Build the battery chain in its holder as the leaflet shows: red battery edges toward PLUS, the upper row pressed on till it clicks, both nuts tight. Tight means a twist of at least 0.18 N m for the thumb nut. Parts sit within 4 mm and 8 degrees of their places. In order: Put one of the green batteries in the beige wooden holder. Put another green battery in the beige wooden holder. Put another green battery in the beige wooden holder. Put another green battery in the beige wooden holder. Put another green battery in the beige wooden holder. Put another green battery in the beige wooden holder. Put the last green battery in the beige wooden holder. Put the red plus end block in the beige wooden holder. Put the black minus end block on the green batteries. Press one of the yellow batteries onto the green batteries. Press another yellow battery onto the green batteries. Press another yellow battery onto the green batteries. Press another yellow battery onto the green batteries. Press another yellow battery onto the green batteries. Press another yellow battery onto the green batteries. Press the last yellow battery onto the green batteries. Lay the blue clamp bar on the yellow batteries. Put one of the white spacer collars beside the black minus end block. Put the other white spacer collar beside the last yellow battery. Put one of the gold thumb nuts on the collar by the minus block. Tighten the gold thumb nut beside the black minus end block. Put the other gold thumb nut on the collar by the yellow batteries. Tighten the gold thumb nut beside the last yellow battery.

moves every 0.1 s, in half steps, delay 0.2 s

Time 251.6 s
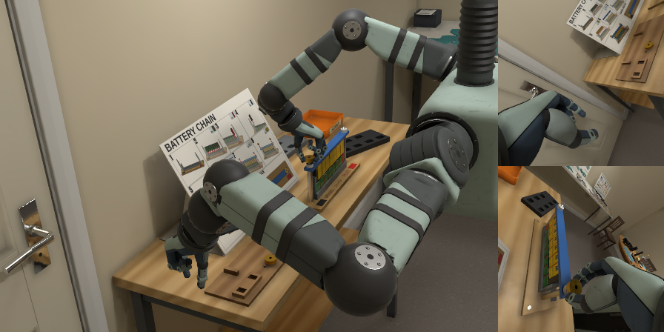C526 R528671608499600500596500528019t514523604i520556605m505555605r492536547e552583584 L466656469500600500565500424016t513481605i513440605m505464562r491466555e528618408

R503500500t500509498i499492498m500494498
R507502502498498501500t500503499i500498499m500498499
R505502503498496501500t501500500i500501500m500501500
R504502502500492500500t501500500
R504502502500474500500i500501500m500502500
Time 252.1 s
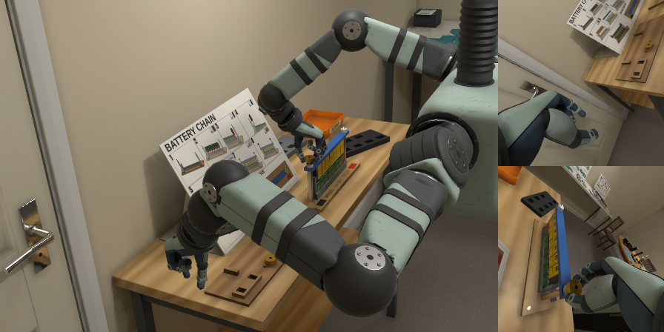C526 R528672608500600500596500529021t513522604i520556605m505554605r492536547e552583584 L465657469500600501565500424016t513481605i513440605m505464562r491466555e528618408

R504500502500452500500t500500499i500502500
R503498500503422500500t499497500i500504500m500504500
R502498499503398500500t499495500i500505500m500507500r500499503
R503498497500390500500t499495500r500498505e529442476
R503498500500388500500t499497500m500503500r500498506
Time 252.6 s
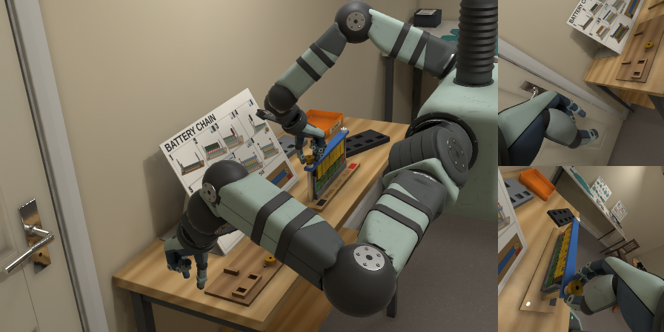C526 R528672608500600500578500562026t514520604i520559605m505558605r492536547e555577582 L465657469500600500565500424016t513481605i513440605m505464562r491466555e528618408

R503498500503388500500r500499505
R503500500503390500500
R501500502500392500500r500500502
R501498502500394500500
R501498502501404502500r500500501
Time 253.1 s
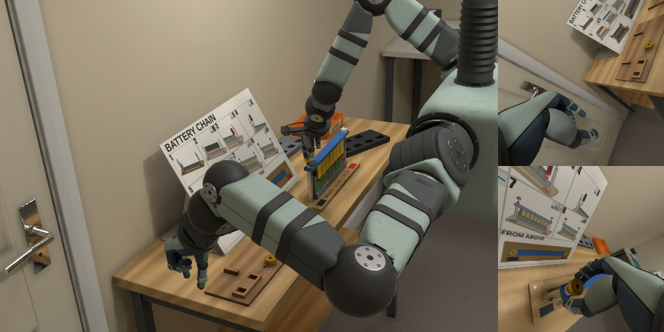C526 R528672608500600500482500598035t513515604i520563605m505563605r492534554e564563580 L465656469500600501565500424016t513481605i513440605m505464562r491466555e528618408

R501498502501414502500
R503500503500418500500
R504500502502420499500
R503500503502420499500
R501500502500414500500
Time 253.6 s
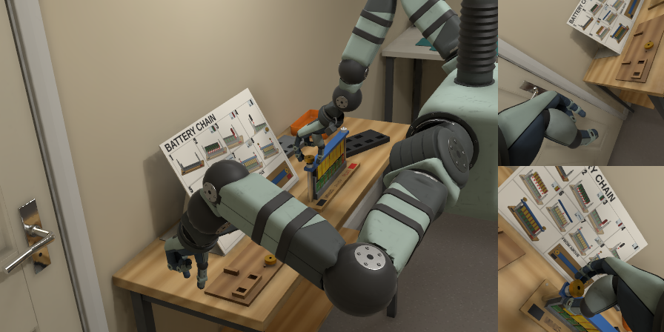C526 R528672608500600499412500547035t513515604i520563605m505563605r492534555e581559601 L465656469500600501565500424016t513481605i513440605m505464562r491466555e528618408

R501500502500400500500
R501500502500390500500
R501500502500388500500
R501500502503386500500
R503498500503386500500
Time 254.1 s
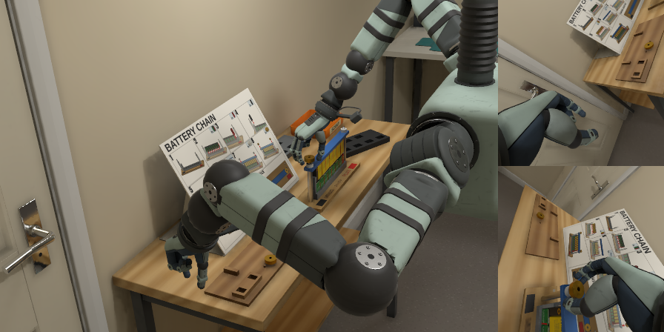C526 R528671608500600500408500461035t513515604i520563605m505563605r492534555e592567617 L466656469500600501565500424016t513481605i513440605m505464562r491466555e528618408

R503498500502388499500
R503498500502388499500
R502498499502388499500
R502498499500388497500
R504500499500388497500t500503500i500497500m500497500
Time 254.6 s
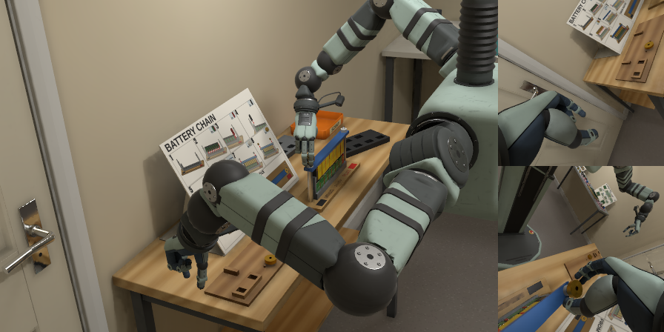C526 R528671608499600500491500400035t513515604i520563605m505563605r492534555e577576615 L465656469500600500565500424016t513481605i513440605m505464562r491466555e528618408

R504500499502388499500t500506500i500494500m500494500
R502498499503404500500t500509500i500491500m500491500
R502498499502440499500i500495500m500495500
R504498499502474499500t500504500i500499500m500495500
Rt500501499i500497499m500499499
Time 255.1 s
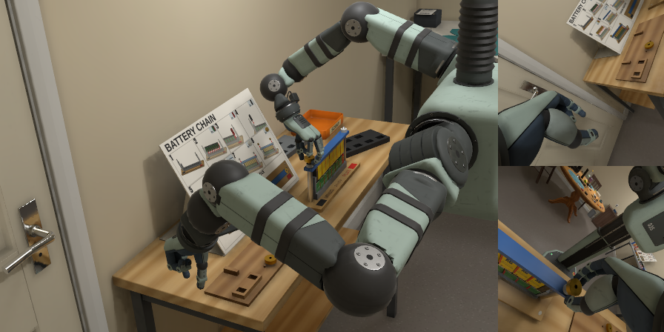C526 R527671608499600500584501446022t513522604i520558606m505556605r492534555e557584597 L465657469500600501565500424016t513481605i513440605m505464562r491466555e528618408

R505500503498510501500t500507498i499494499m500497499r500500499
R504500502498532501500t501513496i499492498m500495498r500500497
R504500502500558500500t501511498i499494499m500497499
R504500502500588500500i499494499m500496499r500500498
R506500501498608501500t503512497i499494498r500500498
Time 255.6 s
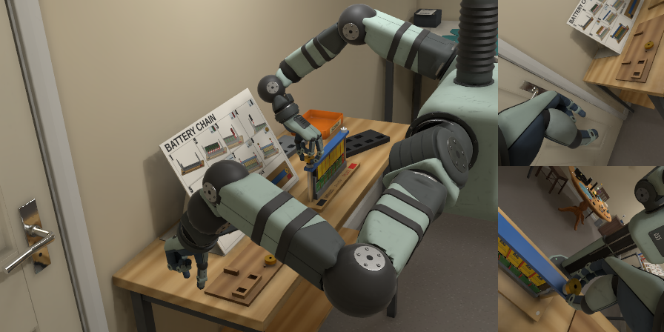C526 R528671608499600500582500443019t512523604i520556606m505553605r492534554e558584599 L465656469500600500565500424016t513481605i513440605m505464562r491466555e528618408

R506502501497614503500t504513496i499493498m500495498r500500498
R507502499498616501500t505515496i499493498r500500498e576466552
R507502499498616501500t505516495i499493498m500495498r500500498
R509502498498614501500r500500498
R507502496497614500500t506516495r500501498
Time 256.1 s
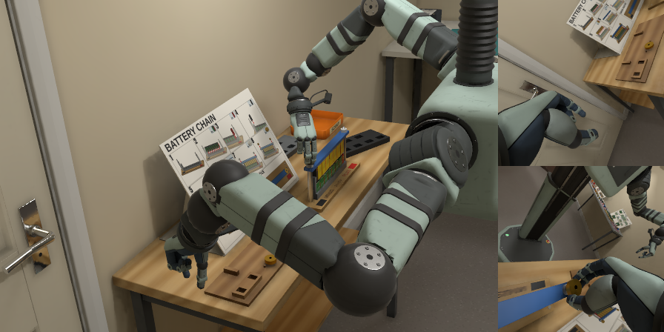C526 R527671608499600500498500400018t510523604i520555605m505553604r492534551e575577614 L465656469500600500565500424016t513481605i513440605m505464562r491466555e528618408

R507502496497616500500
R509502495498616501500
R508502494498612501500t508516496r500501499
R508502494497604500500
R506502492497598500500e468478461
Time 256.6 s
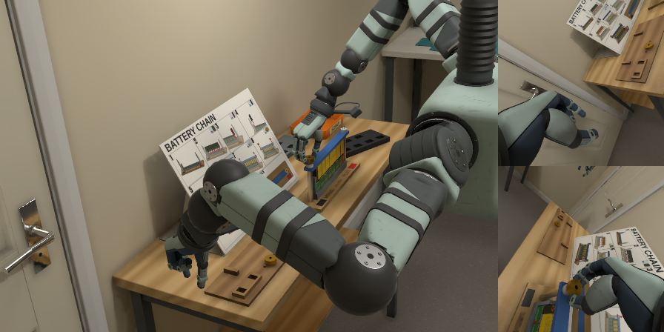C526 R528671609499600500410500456018t510523604i520555605m505553605r492535548e592567618 L466656469500600500565500424016t513481605i513440605m505464562r491466555e528618408

R504502492498590501500i499492498m499493498r500501499e450480445
R504500492498582501500e431480425
R501500492500580500500e427490423
R501502492500582500500e426504426
R499500493498586501500
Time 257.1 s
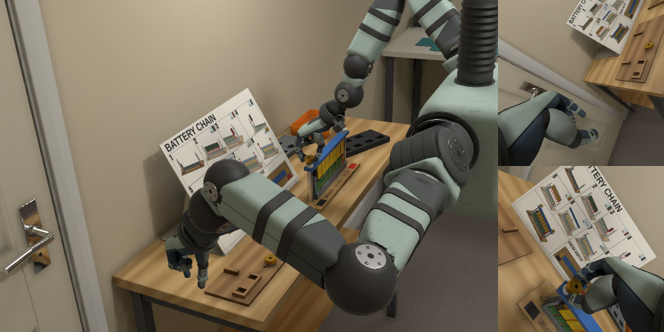C526 R529671609500600499414500551018t512524604i520557606m505554605r492536547e580560601 L466656469500600500565500424016t513481605i513440605m505464562r491466555e528618408

R498500494498594501500
R498502494501604502500t506514496i498490497m500493497
R497502497501612502500
R499500498498614501500
R497500500498614501500
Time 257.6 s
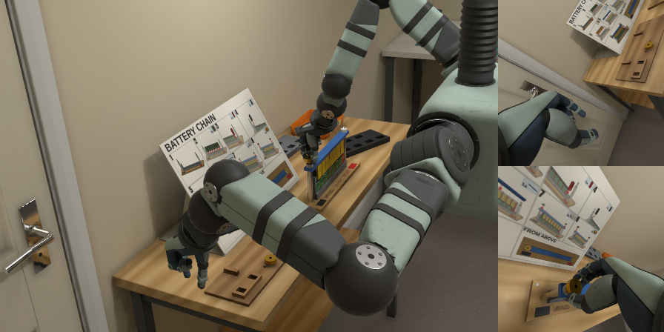C526 R529672608500600500487500599018t513524604i520557605m504553605r492536547e563566583 L466656469500600500565500424016t513481605i513440605m505464562r491466555e528618408

R498502501498616501500
R500502503500616503500
R501502504498616501500
R501502504498594501500m500495498e476550502
R501502504500546500500
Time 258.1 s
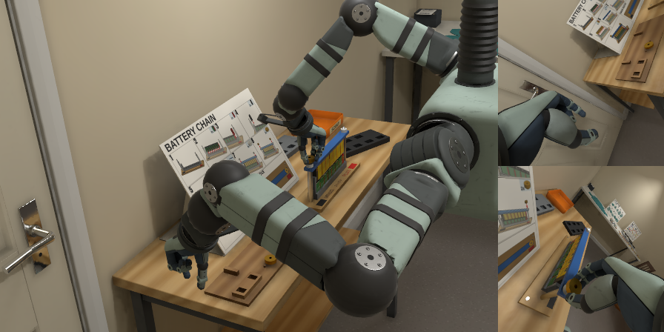C526 R529672608499600500575501566018t513523604i519556605m504552604r492536547e555577583 L465656469500600501565500424016t513481605i513440605m505464562r491466555e528618408

hold
hold
hold
Rt502509498i500495499m500498499
R502500506500498500500t500501500i500499500m500499500
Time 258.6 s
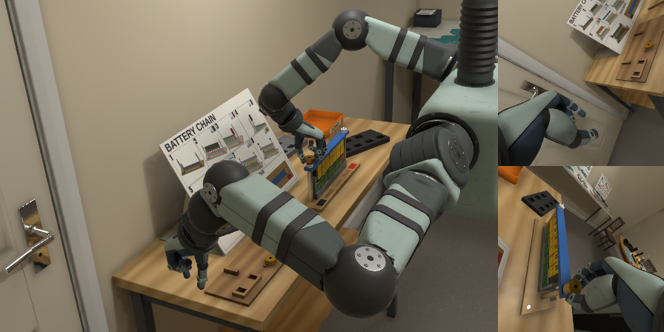C526 R528672608500600499596500529018t513523604i519556605m504553604r492536547e552583584 L465656469500600501565500424016t513481605i513440605m505464562r491466555e528618408

R502500506501496502500t500499500i500501500m500501500
R504500505501492502500
R503500503500474500500t501500500i500501500m500501500
R501500502502450499500t501500500i500502500m500501500
R503498500502422499500t501496500i500505500m500505500
R502498499502398499500t501494500i500505500m501509500r500499504
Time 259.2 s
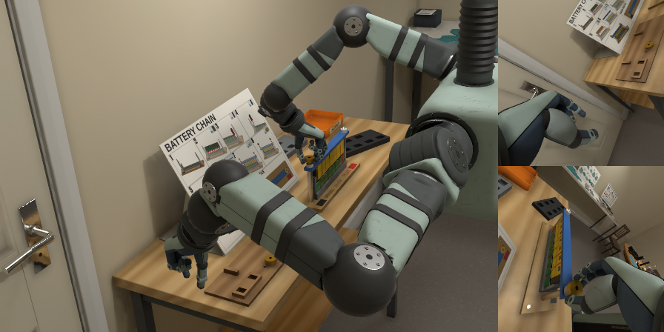C526 R528672608500600500590501543023t512520605i520558605m504555605r492536547e553581583 L465656469500600500565500424016t513481605i513440605m505464562r491466555e528618408

R502498499501390502500t500495500m501508500r500497505
R502498499501388502500t500498500i500501500m501504500r500498506
R503498500502388499500t499500500r500499505
R503500500502390499500m500499500
R502500499500392500500r500500502e544468544
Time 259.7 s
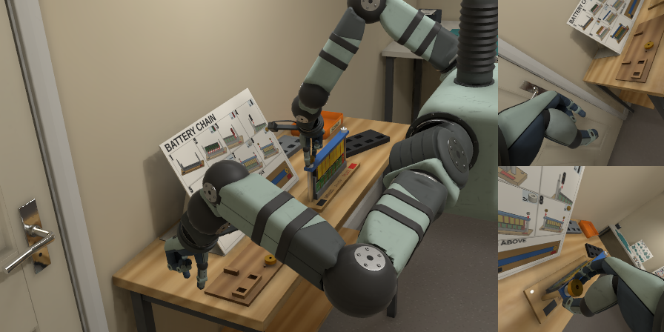C526 R528672608500600500514500599035t513515605i520563605m505563605r492534552e560568579 L465656469500600501565500424016t513481605i513440605m505464562r491466555e528618408

R501498502500394500500
R503498503501404502500e554482572
R503500503501414502500
R501500502501418502500
R504500502500420500500
